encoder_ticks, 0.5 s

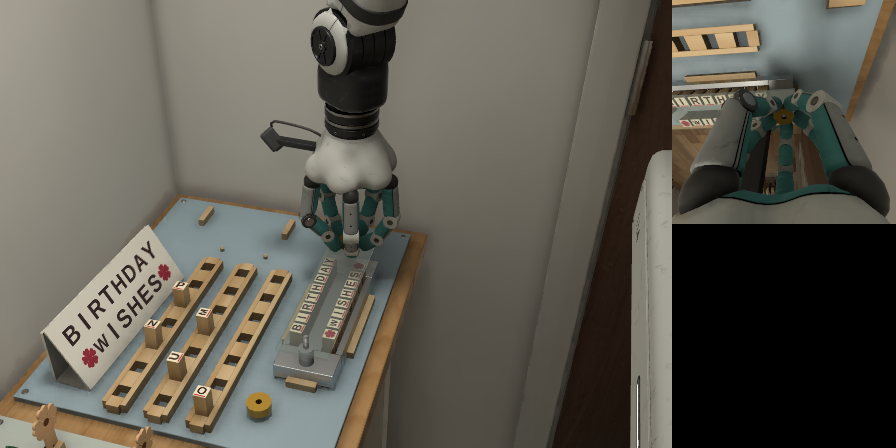R joints 35 43 112 1 25 110, 450 -276 59, 0 0 -100, -83 -56 0, 19, tips 0 -18 146, 15 -8 146, 12 13 146, -8 16 145, -17 -3 146. Torso joints 769. Base. Camera 234 445 597, 25 -78 -57, -95 -31 0
2451,2537,3319,2055,2337,3297,19,0,-18,146,15,-8,146,12,13,146,-8,16,145,-17,-3,146,769,0,0,2048

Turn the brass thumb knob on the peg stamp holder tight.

2450,2535,3321,2048,2334,3460,4,0,-5,138,-2,4,134,-2,-1,135,-3,-4,134,4,-4,134,769,0,0,2048
